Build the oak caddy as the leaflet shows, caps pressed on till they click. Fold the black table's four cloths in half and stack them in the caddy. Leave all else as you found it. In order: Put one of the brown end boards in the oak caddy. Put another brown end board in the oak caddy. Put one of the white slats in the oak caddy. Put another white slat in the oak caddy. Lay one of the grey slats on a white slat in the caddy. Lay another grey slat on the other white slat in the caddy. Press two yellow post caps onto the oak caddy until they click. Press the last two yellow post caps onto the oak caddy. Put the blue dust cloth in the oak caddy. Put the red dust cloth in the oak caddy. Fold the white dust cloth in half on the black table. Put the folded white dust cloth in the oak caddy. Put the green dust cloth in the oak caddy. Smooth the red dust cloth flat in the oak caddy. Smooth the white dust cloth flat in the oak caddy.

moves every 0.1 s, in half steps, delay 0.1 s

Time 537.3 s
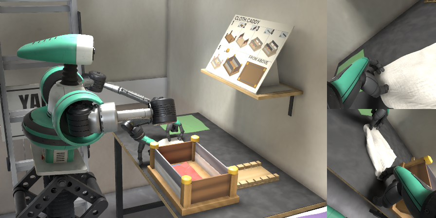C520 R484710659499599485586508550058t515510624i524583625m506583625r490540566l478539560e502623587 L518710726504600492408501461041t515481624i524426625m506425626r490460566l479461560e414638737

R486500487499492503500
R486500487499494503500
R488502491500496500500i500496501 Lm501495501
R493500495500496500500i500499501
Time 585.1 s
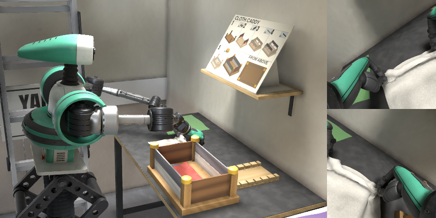C520 R541707689505599516592489537000t513540621i523545624m504550622r490543556l478542551e500633592 L523706730515599493409511460000t512453619i522459622m506441622r490457556l478458551e411644737

R492510498493498513500 L492510498493500513500
R494508497493498513500 L494508497495502512500
R492506498495498512500 L494504497497502511500
R496504497498500508500 L495502498498502508500
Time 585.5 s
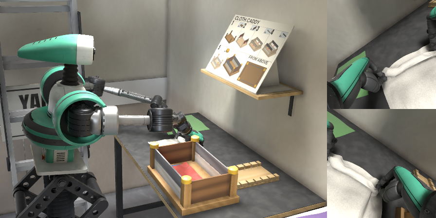C520 R539709688495599511592500539000t513540621i523545624m504550622r490543556l478542551e499634593 L522708730505599489408500461000t512453619i522459622m506441622r490457556l478458551e413644736

R496502497497500504500 L497502499498500505500
hold
hold
hold
R500502500499500503500 L500500500499500503500
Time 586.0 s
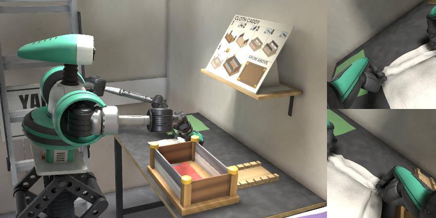C520 R538710687492599510592503539000t513540621i523545624m504550622r490543556l478542551e499634594 L521709729502599487408497461000t512453619i522459622m506441622r490457556l478458551e414643736

R500502500498500505500 L500502500498502505500
R500502500498500505500 L500504500498502505500
R500502500498498505500 L500502500498500505500
R500502500498498505500 L502502499497500504500
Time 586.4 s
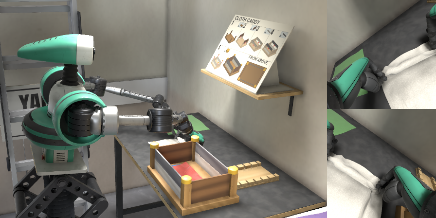C520 R538710687489599509592506539000t513540621i523545624m504550622r490543556l478542551e499634594 L521709729499599487408494462000t512453619i522459622m506441622r490457556l478458551e415643735

L501502497
R500502500 L499504498
L498504501
L500504500
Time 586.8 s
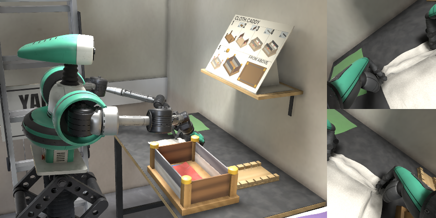C520 R538711687487599508591509540000t513540621i523545624m504550622r490543556l478542551e498635595 L521710729497599485408492462000t512453619i522459622m506441622r490457556l478458551e416644735

R500502500 L500504500
L499504498
L499504498
hold
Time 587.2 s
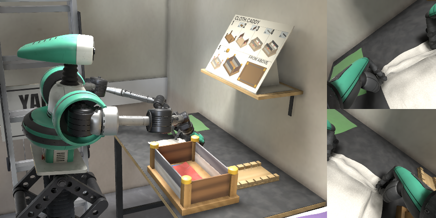C520 R538711687487599508591509540000t513540621i523545624m504550622r490543556l478542551e498635595 L521710729498599486408492462000t512453619i522459622m506441622r490457556l478458551e416644735

L500504500
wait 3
Rt506524488i495488493m501491495r500500501 Lt506483491i497508495m499508496r500501501l500500501
Rt503504498i500506501m501508501r500499504l500500502 Lt504503501i502489503m500496501r500502503l500500503
Rt502479503i502529503m501521503r500498508l501497505 Lt503527505i504469504m500481503r500501505l500501505
Rt501469503i501534501m500526503r500499506l501497507 Lt503534505i502461503m501477503r500502506l501502504
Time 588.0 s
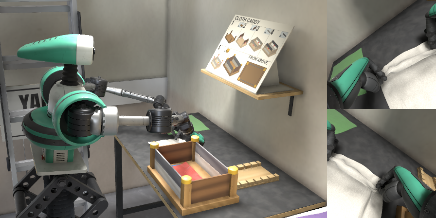C520 R538711687487599508591509540000t514541621i524547624m507552622r490542557l478542551e498635595 L521711729498599486408492462000t512453619i522457623m505440622r490458557l478458552e416644735

Rt500469503i500527500m500525502 Lt503535504i501466501m501475503r500501504l500501503
Rt500484501i498517498m500517500r500500502l500500504 Lt500518501i498469498m501479502r500500502
Rt500495500i499507499m499513500r500500502l500500502 Lt500507501i498478497m501483502r500500502l500500502
Ri499502500m500509500 Lm500485502r500500502
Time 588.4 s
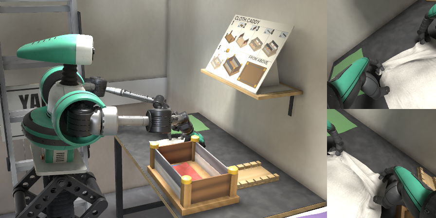C520 R538711687487599509591508540054t515511624i524581626m506579625r490541563l479539558e498635595 L521710729498599486408493462054t516489624i524419625m506421624r490459562l478460556e416644735

Rm500507500r500500502 Lt500499500m500486502r500500502
Ri500499500r500499501 Li499498500m500487502r500500502l501500501
Rm500504501r500499501 Li500501501
R504504503 L504508503i500504501
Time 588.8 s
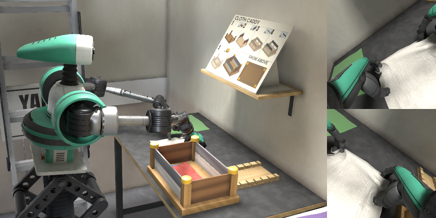C520 R538711687487599509591508540060t515510624i524583625m506586624r490541566l479539559e498635595 L521710729498599486408493462063t515490624i523406623m506417624r490459565l478460558e416644735

R506504503m500502501 L506508506i500506501m500487502l500501501
R509506504m500502501 L508506507i500507501m500488502
R512506505 L511506508i500507501
R514506504 L511508508i500506501m500489502
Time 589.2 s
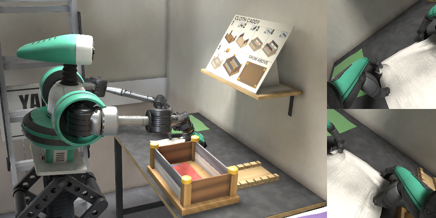C520 R539711688487599509591508540058t515510624i524583625m506583624r490540566l479539559e498636595 L522709729498599486408493462061t515489624i523412624m506415625r490459566l478461559e417644734

R514506504m500505502 L513508507i500505501
R512506505 L513508507i500504501
R515506506 L513508507m500490502
R515506506 L514508508
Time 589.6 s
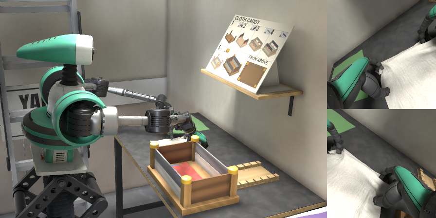C520 R541711688487599509591508540057t515510624i524583625m506581625r490540566l479539559e497636597 L524709730498599486408493462058t515489624i524417626m506415625r490459566l478461559e419644733

R514508504m499508501 L514508508
R512508505 L511508508
R514508504 L511508508i500499500m500490501
R516506505m500510502 L514508508i500498500
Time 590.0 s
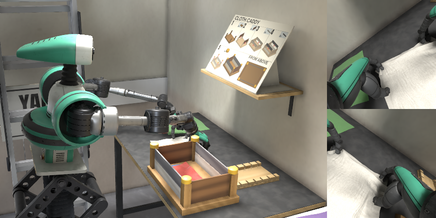C520 R543711689487599509591508540057t515510624i524583625m506580625r490540566l479539559e496637599 L526709731498599486408493462057t515489624i524419626m506416626r490459566l478461559e421644732

R515508506 L514508508m500491501
R512508505m500510502 L514508508
R514508504m500511501 L513508507
R515508503m500512501 L513508507i500498499
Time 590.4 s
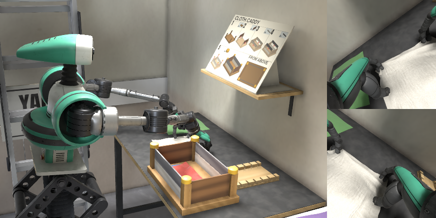C520 R546711690488599509591508540057t515510624i524583625m506581625r490540566l479539559e495638601 L528709733498599486408493462058t515489624i524417626m507416626r490459566l478461559e423645731

R514508504 L513508507m500492501
R511508503m501511501 L513508507
R509508504 L510508506i500499500m499492501
R508508502
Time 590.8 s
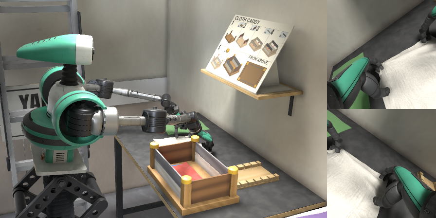C520 R548711691488599509591508540058t515510624i524583625m506583625r490540566l479539559e494639603 L530709734498599486408493462058t515489624i524416625m507416626r490459566l478461559e425645730

L504506503
hold
Rm500510502 Lm500493500
Li500500501m500494500
Rm499510502 Li500501500
Li500501500m500496500
hold
Lm500497500
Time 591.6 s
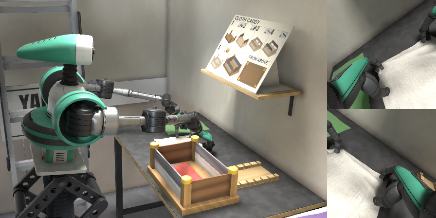C520 R549711691488599509591508540058t515510624i524583625m506583625r490540566l479539559e493639604 L531709734498599486408493462059t515489624i524417625m506414625r490459566l478461559e426645729

R503506501t500495500i500505500m499516500 L504506503t500506500i500494500m500491500
R504506500498500501500t500490500i500511500m499524499 L504508503t500512500i500488500m500484499
R505506502t500485500i500513500m499531497 L504508503t500516500i500484500m500476499
R506506503t500483499i500516499m500534495 L506508503t500517499i499483499m500470497
R508508502500500500500t500487499i500512499m500529494 L507508505t500512499i499486498m499472497
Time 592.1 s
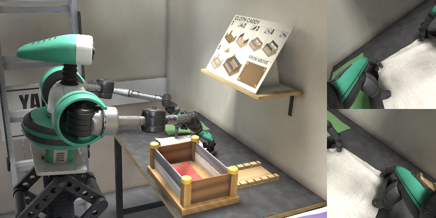C520 R549710691488599508591508540080t515501624i524593625m506598625r490540566l479539559e493639605 L531709734498599486408493462079t515500624i524406626m506405624r490459566l478461559e426645729

R509506504 L509508504501500502500i500490497m499478496
R509502504i500503500m500502500 L509508504i500498499
R506502503502500499500m500487504 L509506504500500500500i500501501m499495499
R506504503501500497500m500482505 L506504503m499500501
